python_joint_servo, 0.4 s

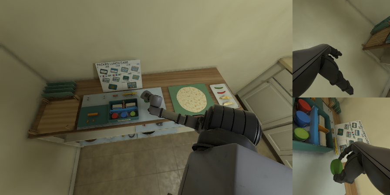R joints -17 22 100 -12 -48 19, 399 -468 154, 2 -37 -93, 99 -12 7, 31, tips 14 12 124, 23 71 126, 5 44 63, -12 42 56, -28 39 52. L joints -32 7 139 153 41 -159, 386 237 296, 52 30 -80, -83 -7 -56, 96, tips 15 12 123, 26 -105 124, 5 -106 125, -16 -106 122, -40 -102 103. Torso joints 795. Base. Camera 191 -60 952, 23 -45 -86, -89 -46 0
right.servo_j([-0.291, 0.392, 1.752, -0.209, -0.838, 0.335])
right.gripper.move(0.031)
right.move_thumb(0.014, 0.012, 0.124)
right.move_index(0.023, 0.071, 0.126)
right.move_middle(0.005, 0.044, 0.063)
right.move_ring(-0.012, 0.042, 0.056)
right.move_little(-0.028, 0.039, 0.052)
left.servo_j([-0.550, 0.128, 2.419, 2.663, 0.717, -2.770])
left.gripper.move(0.096)
left.move_thumb(0.015, 0.012, 0.123)
left.move_index(0.026, -0.105, 0.124)
left.move_middle(0.005, -0.106, 0.125)
left.move_ring(-0.016, -0.106, 0.122)
left.move_little(-0.040, -0.102, 0.103)
torso.move(0.795)
base.move(0.000, 0.000, 0.000)

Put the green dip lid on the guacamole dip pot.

right.servo_j([-0.161, 0.111, 1.746, -0.308, -0.877, 0.060])
right.gripper.move(0.016)
right.move_thumb(0.016, 0.025, 0.123)
right.move_index(0.022, 0.059, 0.123)
right.move_ring(-0.012, 0.043, 0.056)
right.move_little(-0.027, 0.040, 0.051)
left.servo_j([-0.550, 0.129, 2.419, 2.663, 0.717, -2.769])
